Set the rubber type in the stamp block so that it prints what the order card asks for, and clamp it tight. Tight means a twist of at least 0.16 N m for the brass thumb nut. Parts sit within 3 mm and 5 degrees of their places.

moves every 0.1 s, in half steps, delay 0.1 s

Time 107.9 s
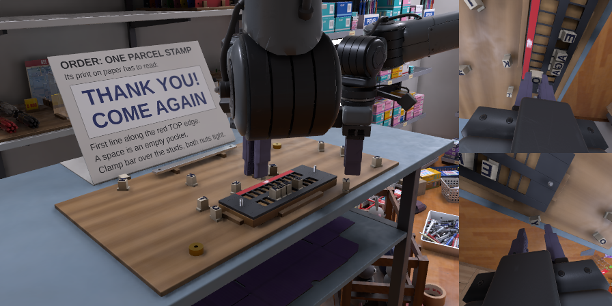C520 R558581441500600500521500598032e642507448 L511577431496599490568495427015e512519347

R502540502 L500526502
R502528500 L502520502
R502514500 L502514498
R502504500500500500468 L502510500
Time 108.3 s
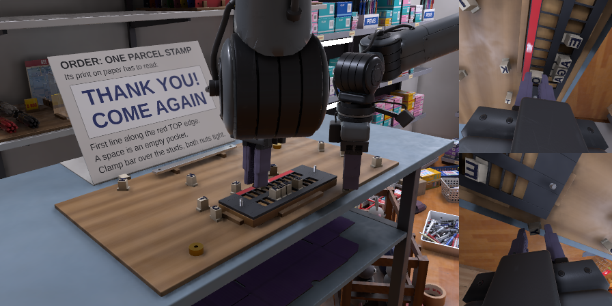C520 R558588441500600500523500597032e639507459 L511583431495599490568495427015e510519348

R500500500 L501506504
L501502506
L499502504504500499500
L500504502511500496500
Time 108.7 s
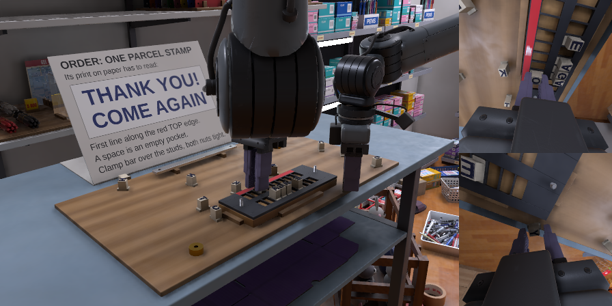C520 R558589441500600500523500597023e639507459 L511584431495599489568495427015e509519349

L500506498513500494500
L499506496513500494500
L498502498509500496500
hold
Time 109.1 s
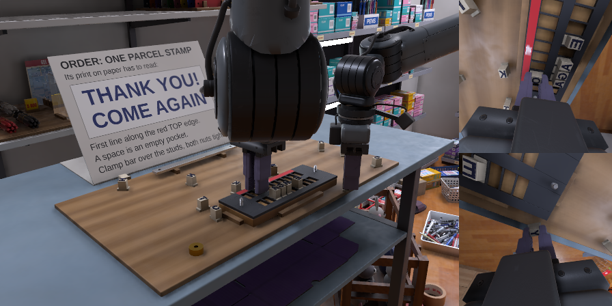C520 R558589441500600500523500597015e639507459 L511585431499600499568499427015e509518344

R500500500 L500500500500500500500
hold
L498500500500500500513
hold
hold
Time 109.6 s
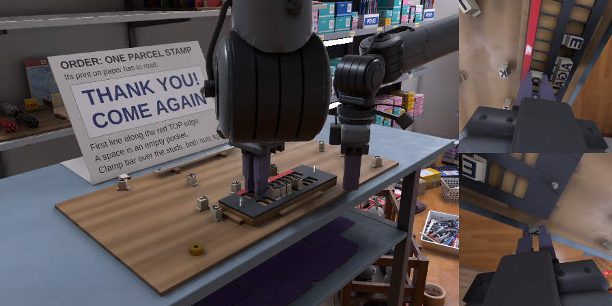C520 R558589441500600500523500597015e639507459 L511585431500600500568500426015e509518343

hold
R500498500 L500498500
R500486500 L502482500
R500474500 L500468500
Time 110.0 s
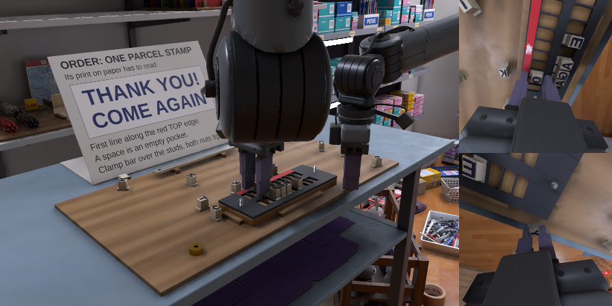C520 R558589441500600500523500597015e639507459 L511585431500600500568500427028e509518343

R500482498e512498472 L500476498
Re512496478 L500492498
Re514496480
Re514494482
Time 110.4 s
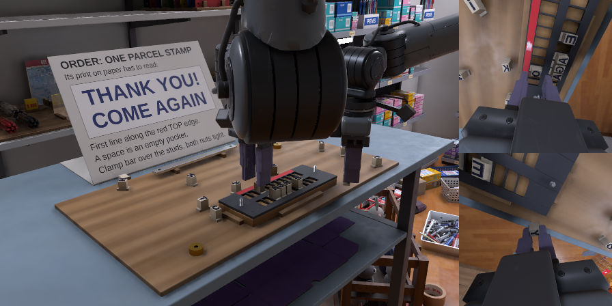C520 R558585441500600500523500597015e642507453 L511580431500600500568500427028e512518342

Re513494484
R500498502
R500488500e511496488 L489498504500496500504
R500468502 L464490509500490500500
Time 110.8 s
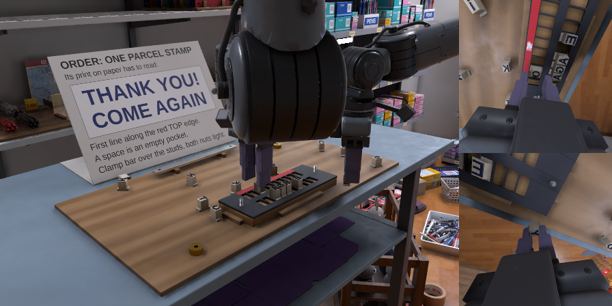C520 R558585441500600500523500597015e644506449 L511580431500600500568500427028e512518342

R488458498500492500500 L434486516500480500500
R462460497502474498500 L402490522500470500500
R430470495501454494500 L381494528500466500500
R398484490500434492500 L376496529500464502500
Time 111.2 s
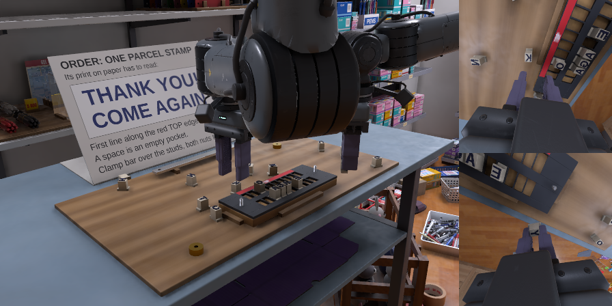C520 R555578441501600500514499599015e643507444 L497578434501600500578500437032e515519347

R381494485500422490500 L377498527500464502500
R376500486500416490500 L377498527500464502500
R388504489498424489500 L376500529500464502500
R414508490498442491500 L376504529500464502500
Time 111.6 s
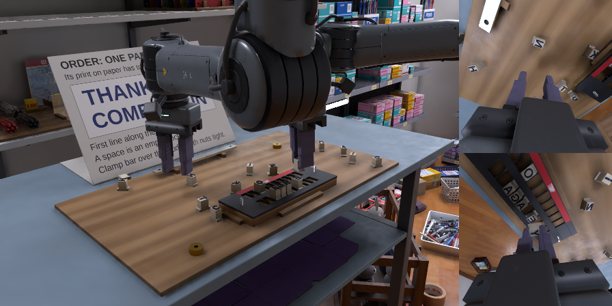C520 R530576438507600503458501591015e615518438 L470578440500600500592500461032e510519361

R447508492497462495500e440504507 L391506526500468500500
R478504498 L419510521502474500500
R498502500500496500500 L449512513502484502500
L479508502500494502500
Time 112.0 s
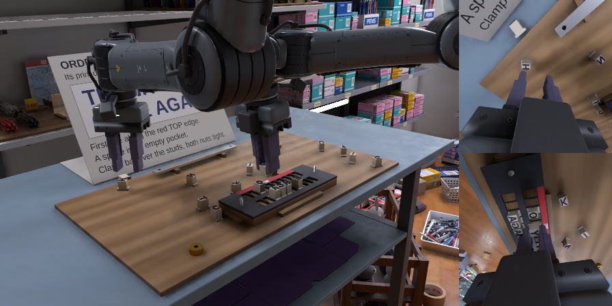C520 R517577437511599504433505574015e599519438 L446579446501600500599499484032e498517373

L494502499
hold
hold
R500514502
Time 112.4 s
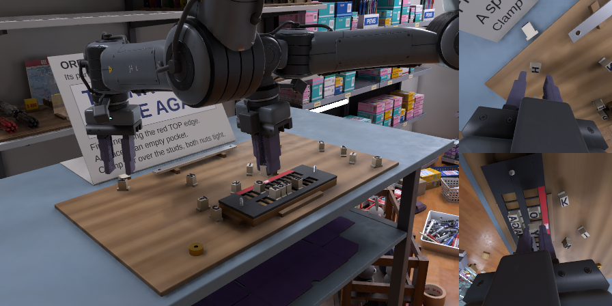C520 R517577437511599504432504573015e599519439 L443580447500600500599500487032e495517374

R500528502500502500500
R502528502
R500520502
R500514500
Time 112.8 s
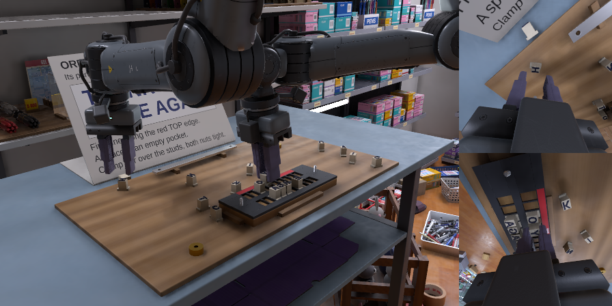C520 R517582437511599504433504574015e599519441 L443580447500600500599500487032e495517374

R498508498
R496506497
R492504498500500502500
R494504499497500506500
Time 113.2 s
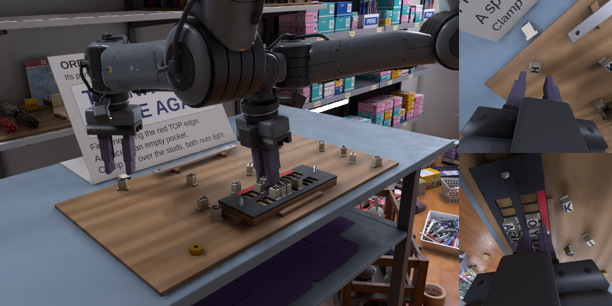C520 R517584437511599504433504574015e598519442 L443580447500600500599500487032e495517374

R496506499496500511500
R502506500495500513500
R504506501495500515500
R502504500
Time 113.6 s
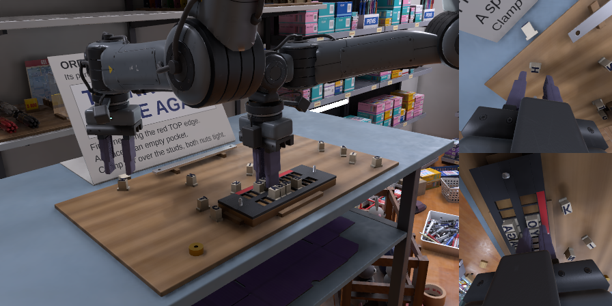C520 R517585437503600501433501574015e602519443 L443580447500600500599500487032e496517374

hold
hold
R500500500500500500513
hold
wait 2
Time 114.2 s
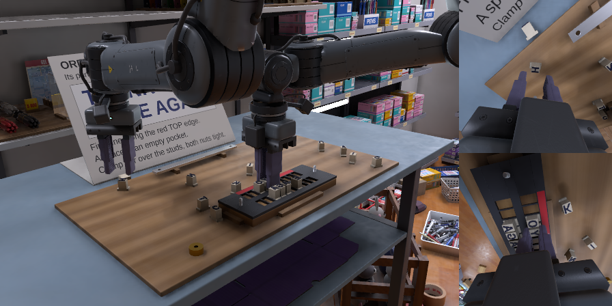C520 R517585437500600500433500574015e604519444 L443580447500600500599500487032e495517374

hold
hold
R500498502 L502498498500498500500
R500482502 L520492492500488500500
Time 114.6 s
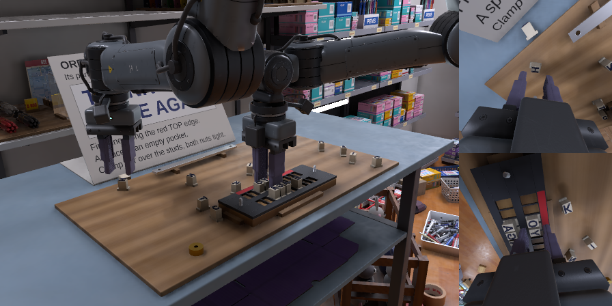C520 R517585437500600500433500574028e604519444 L443580447500600500599500487032e496517374

R504466503500500500504 L542488482500478500500
R518470522500508500500 L570492467500464500500
R533482549500516500500 L588494458500454500500
R553490582500524500500 L594498457500450500500
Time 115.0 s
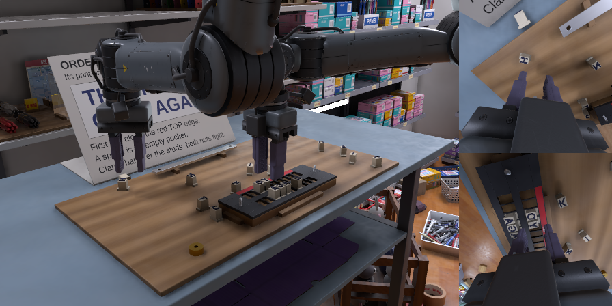C520 R518580439500600500435500576032e606519441 L452578442500600500600500504032e503519368

R565492604500532500500 L594500457500450500500
R572496612500536500500 L594504455500450498500
R572500614500536500500 L590508456500452498500
R572500614500536498500 L572512465500460500500
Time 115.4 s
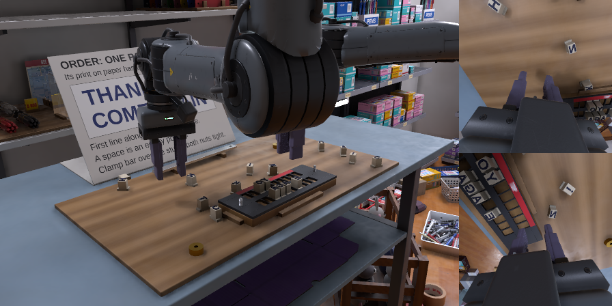C520 R532578460500600499453500588032e615517433 L473578432500600501591500542032e513519351

R571500616502536498500 L550512475498472500500
R571502616502536500500 L525508488498486500500
R570506611502536500500 L509504498500496500500
R556510590502530498500
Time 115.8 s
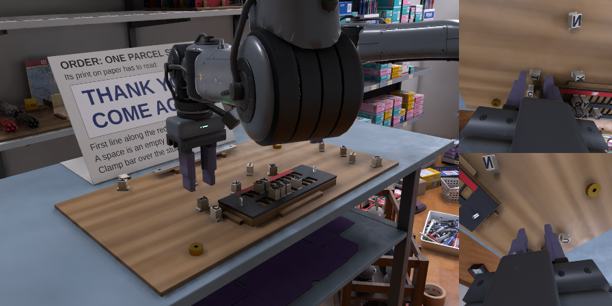C520 R548578486500600499479501598032e611516424 L485580427500600500579501561032e514518341

R538512566500520498500
R517508536500510500500
hold
hold
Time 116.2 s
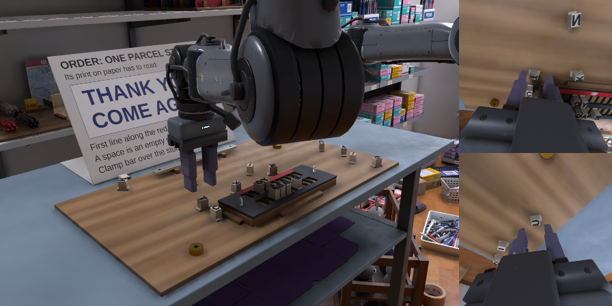C520 R558580500500600499495501600032e605518427 L485580427500600500579500561032e514518341

R500500500
L500502502
L498522500
L498540498500502500500
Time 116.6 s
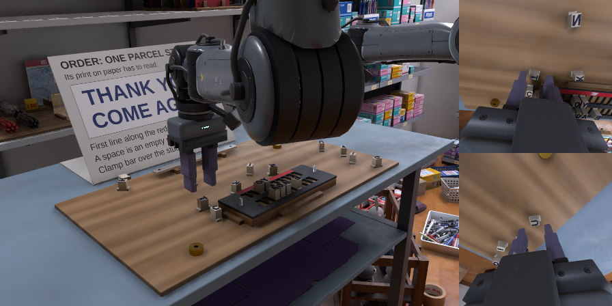C520 R558580500500600500495500600032e606518427 L485581427500600500579500561032e514518341

L500540498
L500530500
L500516500
hold
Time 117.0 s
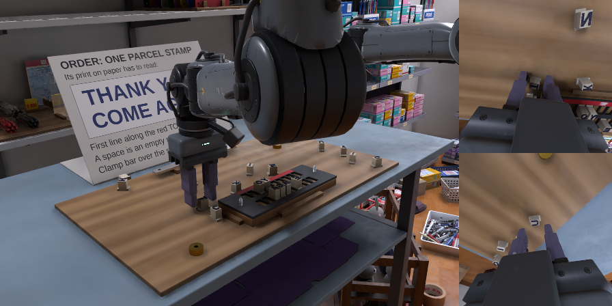C520 R558580500500600500495500600032e606518427 L485589427500600500580500560032e515518343

hold
L500500500500500500468
hold
hold
hold
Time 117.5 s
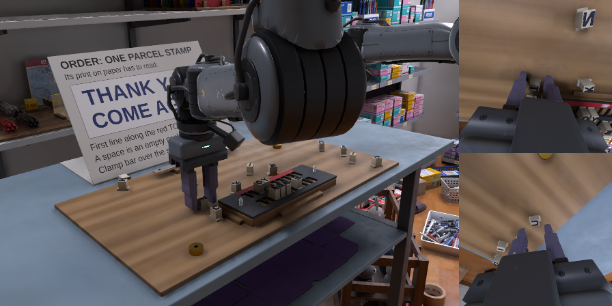C520 R558580500500600500495500600032e606518427 L485589426500600500580500560032e515518343

hold
hold
hold
hold
L500486500
